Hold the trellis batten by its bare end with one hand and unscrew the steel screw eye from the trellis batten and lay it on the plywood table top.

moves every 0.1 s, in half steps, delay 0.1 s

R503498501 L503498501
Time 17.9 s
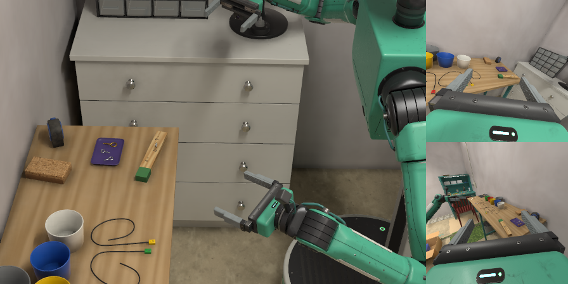C539 R509750694449507414414491551109e594795796 L514772543419507558556484581110e634821522

R500500500
R490506497499500498500
R476518494499498496500e481508488
R459530488500496494500e470510483
R445542478501494491500e457512476
R434558467502492489500e445514467
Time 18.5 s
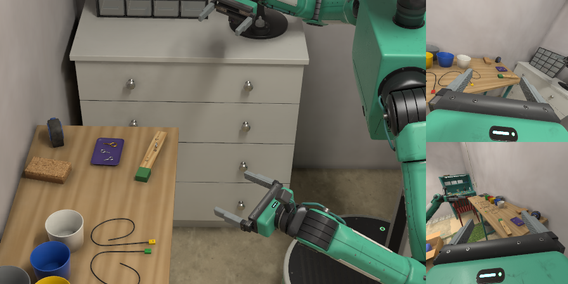C539 R504754692450508414413494549109e591796794 L514772543419507558556484581110e634821522

R427572455503492486500e435512463
R425584443505490485500e426504457 L502498499
R426594430510486486500e420498453
R430600422515484488500e416492448
R439604418520484490500e417486446
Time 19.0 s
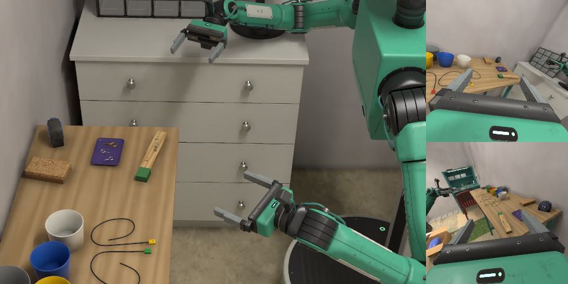C539 R482777677462519409408504539109e569798781 L514772543419507558556484581110e634821522

R449602421522486491500e420478447
R456598429523486493500e425470449
R463588441522486496500e433468453
R470574454523488498500e443468457
R476562466522492500500e454472464
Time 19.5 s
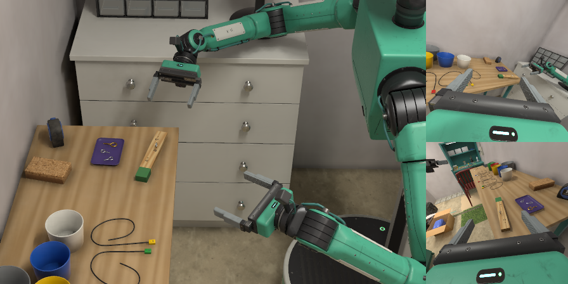C539 R470802658477538410404503526109e550791768 L514772543419507558556484581110e634821522

R483544479516494503500e466476472
R489526489511496500500e478484483
R497510497e488492490
R500502500e496498495
Re499500498
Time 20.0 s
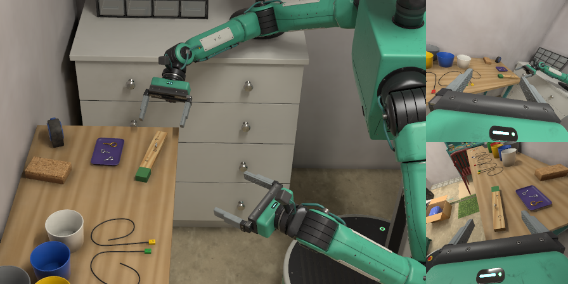C539 R466811653480547414403500522109e545788764 L514772543419507558556484581110e634821522

hold
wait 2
R503498503
R505496502
R503496503
hold
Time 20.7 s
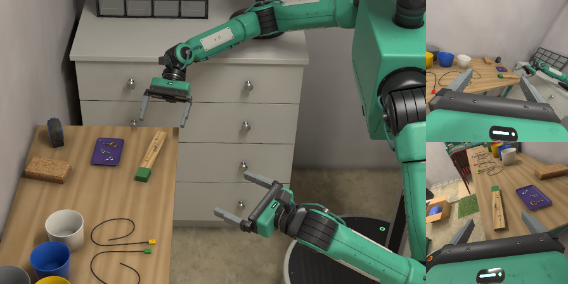C539 R466811654480547414403500523109e546788764 L514772543419507558556484581110e634821522

hold
R502500499500500500460 L498498507500500500460
R502512493501500502460 L484498536500500500460
R499524485501500502460 L465498567500500500460
R498528484500500500469 L450500589500500500460
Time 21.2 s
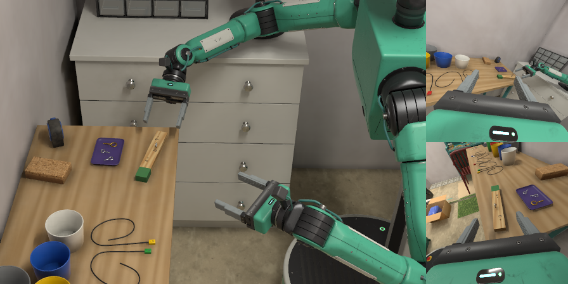C539 R466813652480547414403500523068e545789763 L510772550419507558556484581064e631821521

R499526487 L446502600500500500471
R502522493 L447502602498500501500e430502501
R501518497 L447502602494500500500e419506507
R501516497 L447508603477502496500e401488497
R502514499 L447516603458506490500e379468486
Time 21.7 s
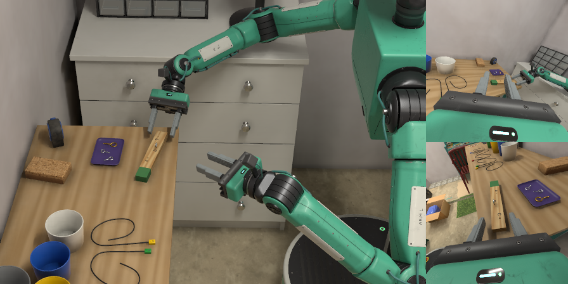C539 R466820650480547414403500523055e545792760 L495774576419512558557489582035e612820520

R503512501 L448520599446508486500e363456490
R501510502 L449522596441510486500e353452507
L451524596440516484500e348448523
R503500501498500501460 L451528598440520482500
R503496501498500501460 L453532595437524481500
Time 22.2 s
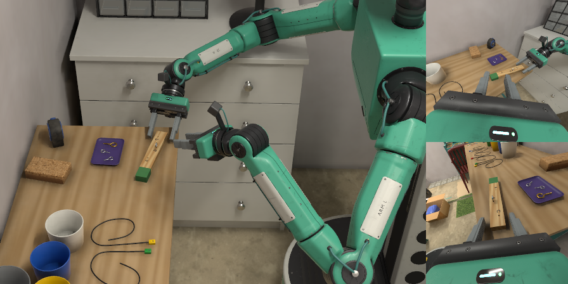C539 R465822650480547414403500523055e546793760 L481781601430550551567521572035e575808523

R503498501500500500460 L454536594436530477500
L457538589437534475500
L462540585441538473500
L467542577444542472500
R503496501501500502460 L472544568447544469500e413438604
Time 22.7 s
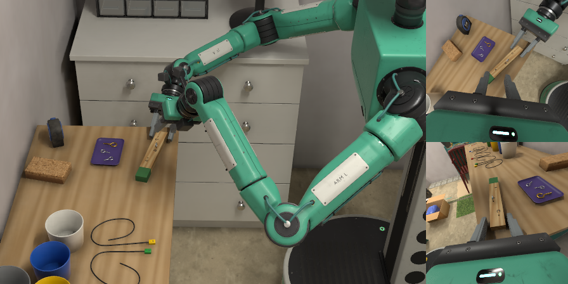C539 R465822650480547414403500523031e546793760 L470792624459586530590532530035e543790544

R502496499501500502490 L476546560450546465500e425442608
R502498499500500500490 L480548555456548463500e437444610
R502498499500500500490 L485548544462548463500e447436597
L489542534470542466500e458428580
R502498499500500500500 L496522517482524481500e475448548
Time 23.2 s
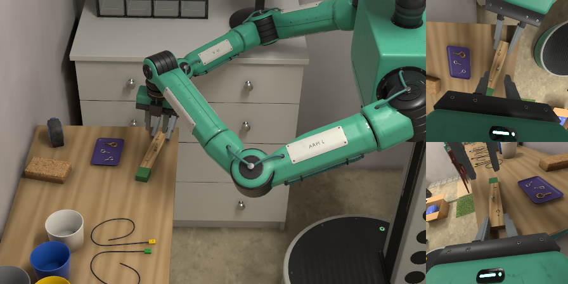C539 R465822650480547414403500523031e546793760 L465804636494600505599506485035e529777565

L501506504493508494500
R504496499
hold
hold
R502498499
hold
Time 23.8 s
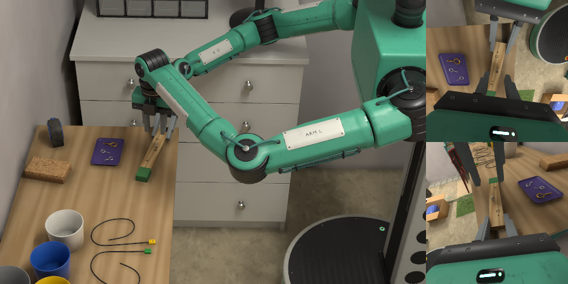C539 R465822650480547414403500523031e546793760 L464806638500600500597500478035e526771571

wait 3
R503496497 L504496499
hold
hold
L501498497
R502498499
L502502499500500500487
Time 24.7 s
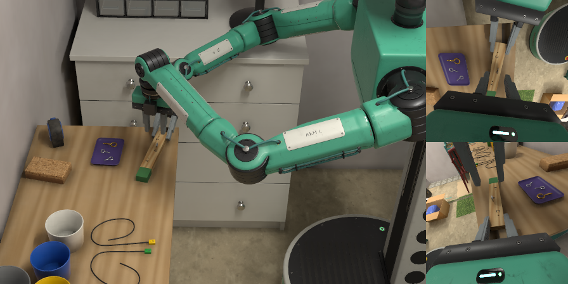C539 R466822649480547414403500523031e546793760 L464806638500600500597500478035e526771571

L505524496
L506550493
L505554492
L505542496
L504530499
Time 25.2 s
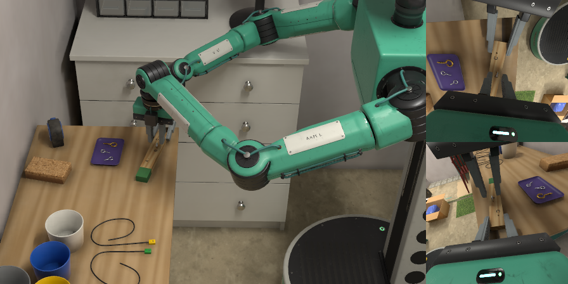C539 R466822649480547414403500523031e546793760 L465815637500600500597500478022e527775569

L502522499
L502510499
L502502499501500502478
hold
hold
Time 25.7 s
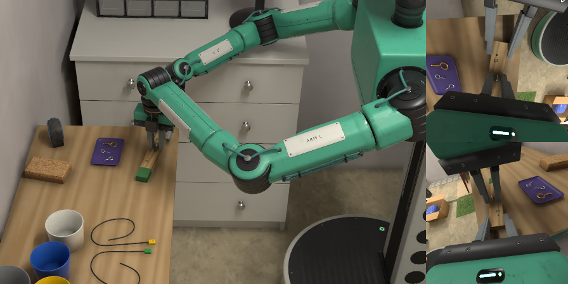C539 R466822649480547414403500523031e546793760 L465820637500600500597500478003e528777569

hold
L502498499500494500500
L502498499500454500500
L502498499500412500500
L502498499500390500500e505524518
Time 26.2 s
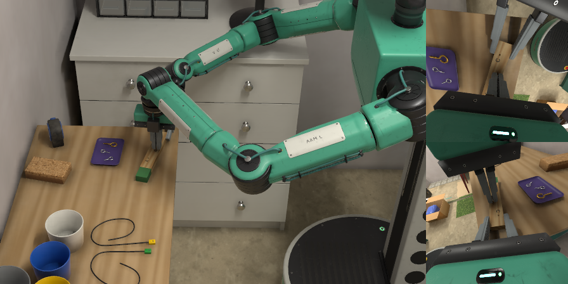C539 R465822649480547414403500523031e546793760 L465820637500600500600500499003e528778569

L502498499500386500500
L502500499500386500500
L502498499500386500500
L502498499500386500500
L502498499500384500500e502506510
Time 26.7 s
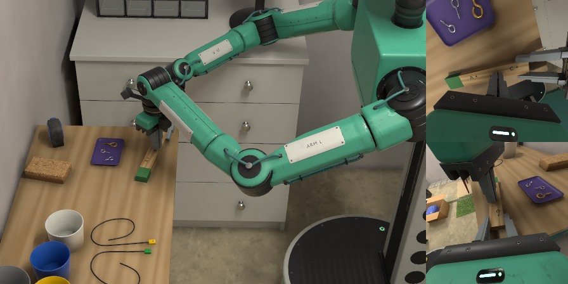C539 R465822649480547414403500523031e546793760 L465820637500600500552500585003e530783572

L502498499500384500500
L502498499500386500500e498496505
L502500499500386500500
L501498497500384500500e494492502
L501498497499384498500
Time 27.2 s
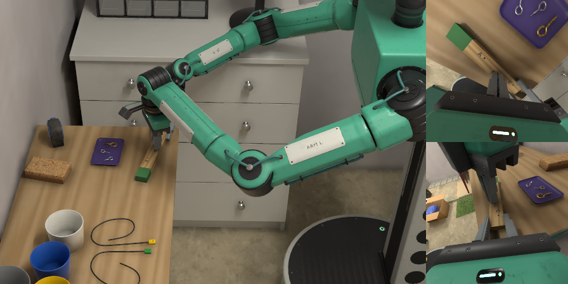C539 R466822649480547414403500523031e546793760 L465820637500600500444500583003e530784573

L501498497499386498500e498496505
L502498499500386500500e499496503
L501498497500386500500
L503498497500384500500
L503498497500388500500
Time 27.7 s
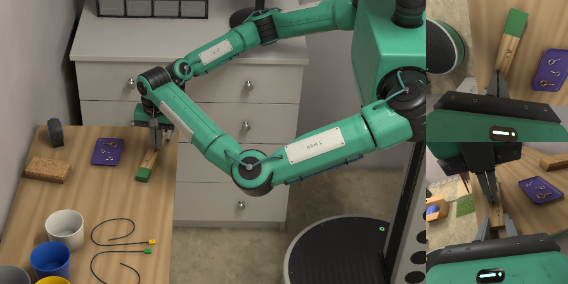C539 R466822649480547414403500523031e546793759 L465819637500600500400500494003e531786574

L502500499500410500500
L502500499499434498500
L502498499499444498500e509526529
L502498499500448500500e522558564
L504500499500462500500e526558569
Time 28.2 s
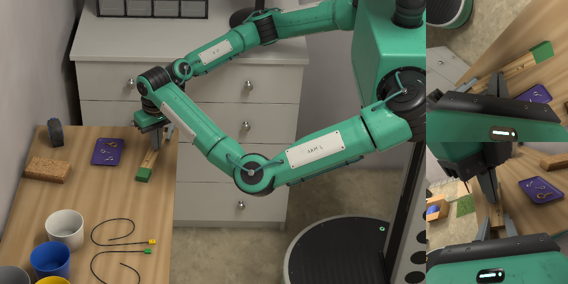C539 R466822649480547414403500522031e545793760 L465819637500600501424500435003e534794581

hold
hold
hold
L501500497500500500520
hold
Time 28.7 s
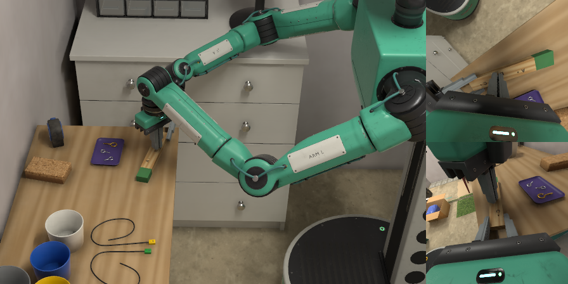C539 R466822649480547414402500522031e546793759 L465819637500600500429500429006e536798586

hold
hold
L504496499500502500500
L502496499500534500500e489480483
L502496499500580500500e477454455
L501496497500610500500e472440444
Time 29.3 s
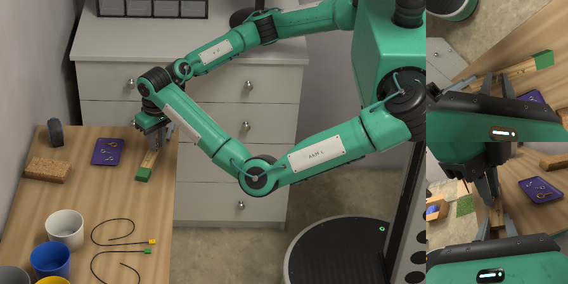C539 R466822650480547414403500523031e546793760 L465820637500600500423500436023e535797584

L503498497500618500500e476442454
L504498499502618499500
L502496499502618499500
L502496499500618500500
L501496497501618502500
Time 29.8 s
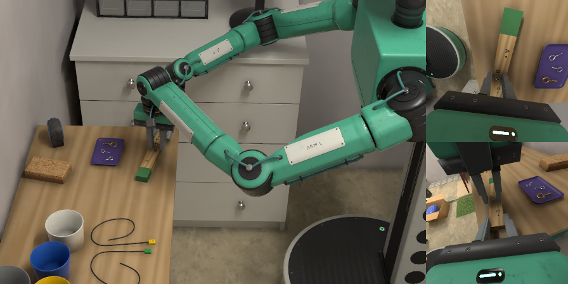C539 R466822650480547414403500523031e546793760 L465820637501600500410501543023e530783573

L502498499502618499500
L502498499502618499500
L502498499500616500500
L502496499501618502500
L502496499501618502500e497488497
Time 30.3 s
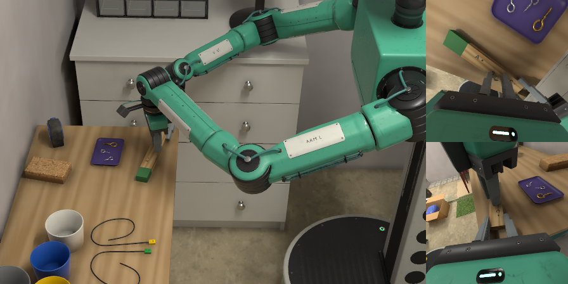C539 R466822649480547414403500523031e546793760 L465820637500600499494501600023e528776569

L502498499500618500500
L502498499500618500500
L502498499500618500500
L504498499502616499500
L504496499502618499500
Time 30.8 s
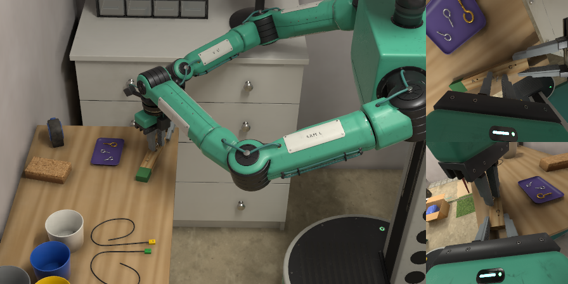C539 R466822649480547414403500523031e546793760 L465820637500600499585501552023e527772567

L502498499500618500500
L502498499500618500500
L502496499500618500500
L502498499501618502500
L502498499500618500500e499494503
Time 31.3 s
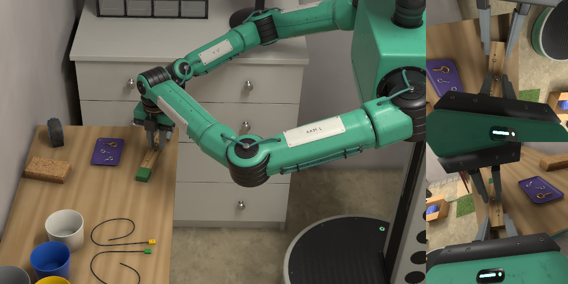C539 R466822649480547414403500523031e546793760 L465819637500600500587500450023e526768566

L502498499500618500500
L502498499500618500500
L502498499500618500500
L504498499500618500500
L502496499500616500478
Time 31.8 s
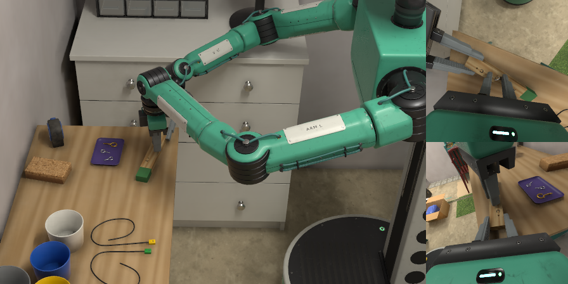C539 R466822649480547414403500523031e546793760 L465820637500600500498500400023e526765565

L502496499500584500500
L502498499500538500500
hold
L504498499500498500500
L502498499500466500500
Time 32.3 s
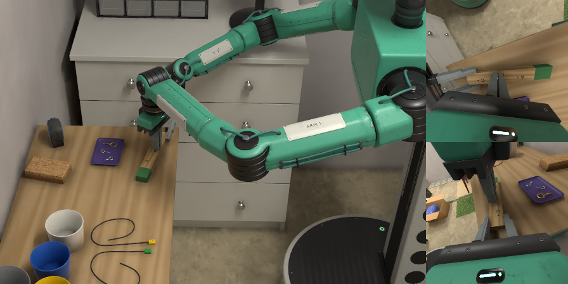C539 R466822649480547414403500523031e546793760 L465819637500600500451500413003e525763565

L502498499500420500500
L502498499500390500500e504518505
L504498499500382500500
L504498499500382500500
L502498499500382500500
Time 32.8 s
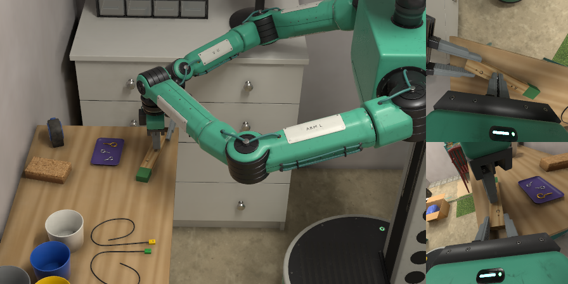C539 R466822649480547414403500522031e546793760 L465819637500600500529500404003e526766566

L502500499500382500500
L502498499500382500500
L502498499500382500500
L502498499500382500500e504520509
L502498499500382500500
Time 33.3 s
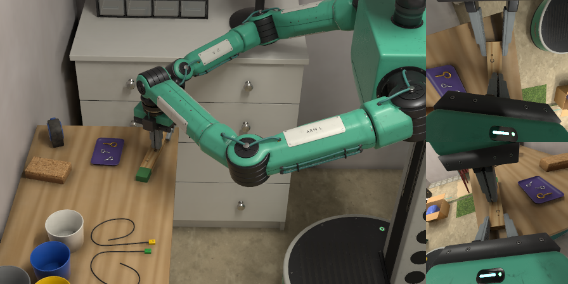C539 R465822650480547414403500523031e546793760 L465819637500600500598500479003e527770567

L502500499500382500500
L502498499498380501500
L502498499498380501500
L502498499500382500500e503522514
L502500499500382500500
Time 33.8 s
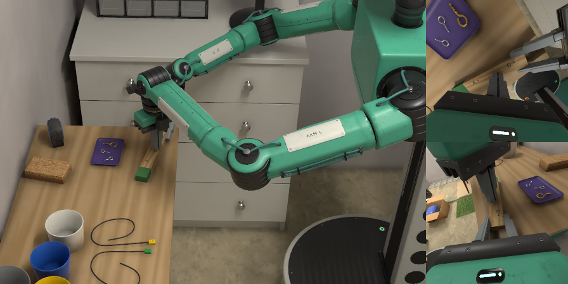C539 R465822650480547414403500523031e546793760 L465819637500600500565500576003e527774568

L502500499500382500500
L502498499500382500500
L502498499500380500500
L502500499500382500500
L502500499499382498500e505524519
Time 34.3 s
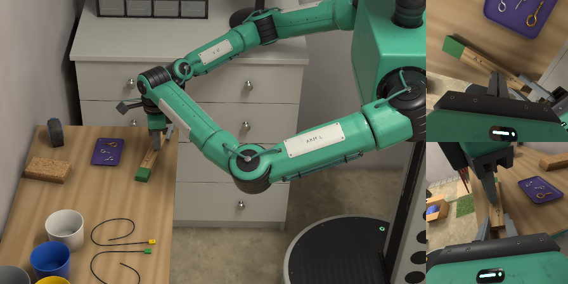C539 R465822649480547414403500523031e546793760 L465819637500600500464500593003e529779570

L501498497499382498500
L501500497500382500500
L501500497500382500500
L504500499500380500500
L504500499500382500500e509528524
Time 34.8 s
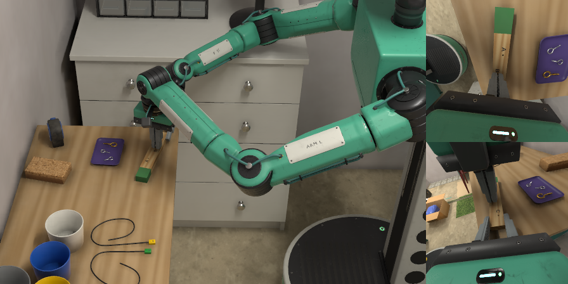C539 R466822649480547414403500523031e546793760 L465819637500600500401500513003e530785574

L502500499500400500500
L502500499499424498500
L501500497500440500500
L502498499500446500500e514540544
L504500499500456500500e527562571
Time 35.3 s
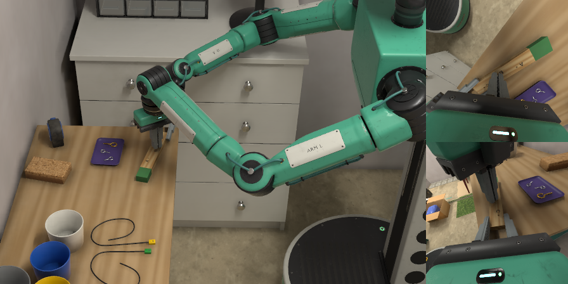C539 R466822649480547414403500522031e546793759 L465819637500600500416500445003e532789577

L504502500500476500500
L504500499500492500500
hold
hold
L502500499500500500520
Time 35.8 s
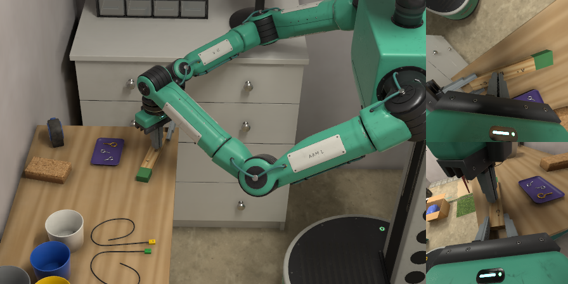C539 R466822649480547414402500522031e546793759 L465819637500600500430500429003e535797586

L502500499
hold
hold
L502496499500524500500
L502496499500568500500e482464464
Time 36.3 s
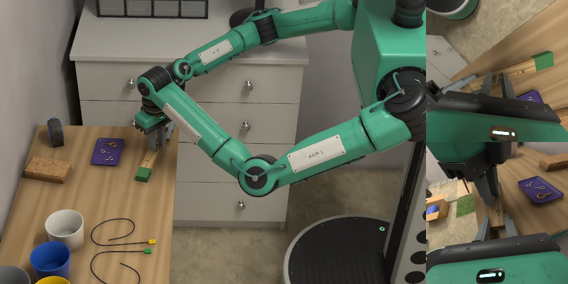C539 R466822650480547414403500523031e546793760 L465819637500600500429500430023e535797585

L501496497500602500500e475446445
L502498495500616500500e475438445
L503498497502618499500
L502496499502618499500
L503496501502618499500
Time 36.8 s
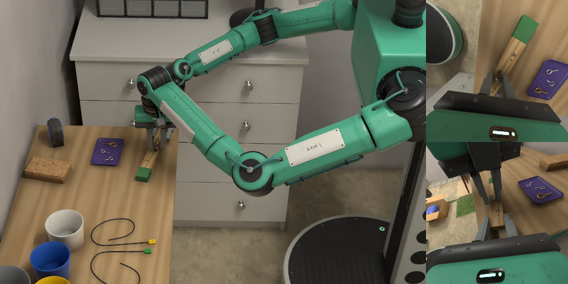C539 R466822649480547414403500523031e546793760 L465819636500600499400500506023e531786575

L502498499500618500500
L501498497501618502500
L502498499501618502500
L502496499500618500500
L502498499500618500500
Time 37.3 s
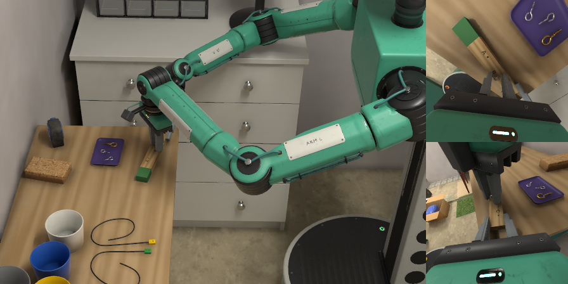C539 R466822649480547414403500523031e546793760 L465819637500600499468500595023e528778570

L502496499500616500500
L504498499500616500500e497488497
L502496499500618500500
L502498499502618499500
L502496499502618499500
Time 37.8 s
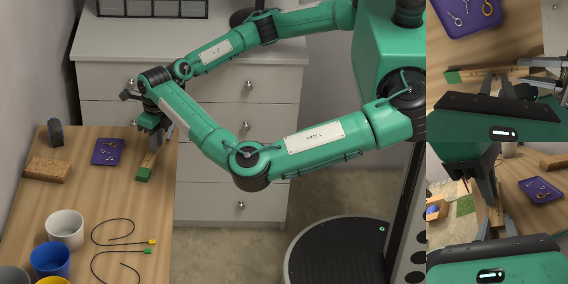C539 R466822649480547414403500523031e546793760 L465819637500600499559501581023e527774568

L504498499500618500500
L502498499500618500500
L502498499500618500500
L502496499500618500500
L502498499501618502500e498494501
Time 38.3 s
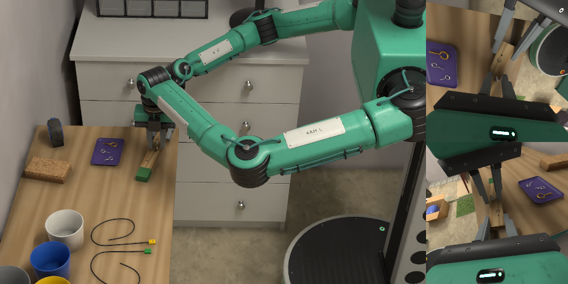C539 R466822649480547414403500523031e546793760 L465819637500600500597500476023e526768566

L502498499502618499500
L502498499500618500500
L502496499500618500500
L504498500500618500500
L502498499500618500500
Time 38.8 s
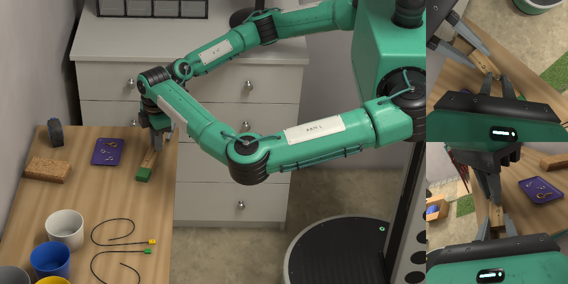C539 R466822649480547414403500523031e546793760 L465819637500600500525500403023e526765566

L502498499500618500500
L502498499500596500478
L502498499500552500500
hold
hold
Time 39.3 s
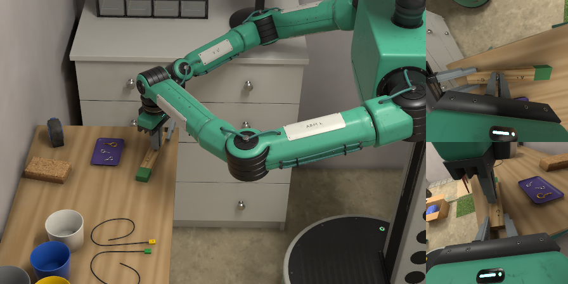C539 R466822649480547414403500523031e546793760 L465819637500600500451500413003e525763566

L504498499500478500500
L504498499500434500500
L502498499500398500500e504518505
L502498499500382500500
L502498499500380500500
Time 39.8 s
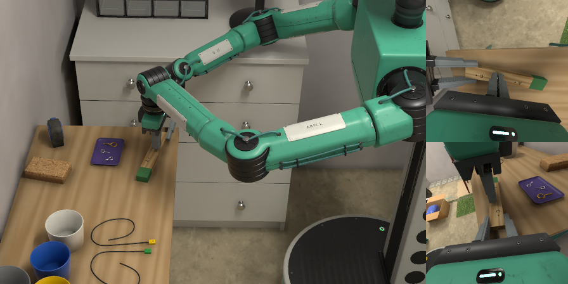C539 R466822650480547414403500522031e546793760 L465819637500600500501500400003e526766566

L502498499500382500500
L502498499500382500500
L504498499500382500500
L502496499500382500500
L502498499500382500500e504520509
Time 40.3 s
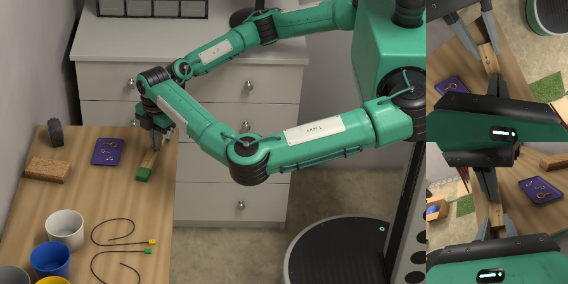C539 R466822650480547414403500523031e546793760 L465819637500600500583500444003e526768566

L502498499500382500500
L502498499500382500500
L502498499498380501500
L502498499498380501500
L502498499500382500500
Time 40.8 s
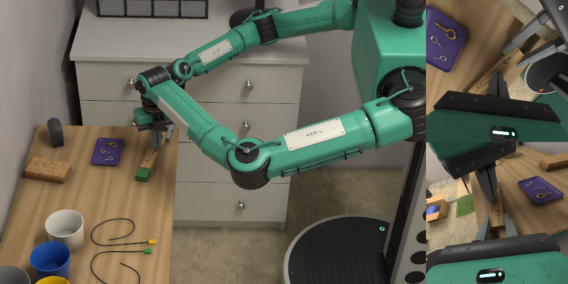C539 R465822650480547414403500523031e546793760 L465819637500600500583500556003e527773568

L502498499500382500500e503522514
L501498497500382500500
L502498499500382500500
L502498499500382500500
L502498499500382500500
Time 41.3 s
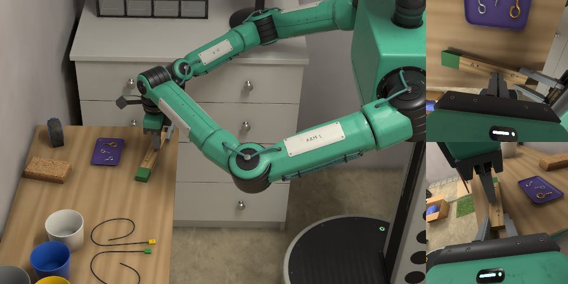C539 R465822649480547414403500523031e546793760 L465819637500600500502500600003e528777569

L502498499499380498500e505524519
L501498497499382498500
L502498499500382500500
L501498497500382500500
L502498499500382500500e502506510
